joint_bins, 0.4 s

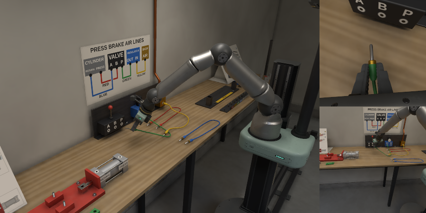R joints 45 42 -7 90 -10 20 25, 455 -544 927, 21 -45 -87, -91 -41 0, 12. Torso joints 526. Camera 1304 294 1598, -71 -56 -42, -62 78 2

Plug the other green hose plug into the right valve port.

106 148 90 103 130 154 199 0 128
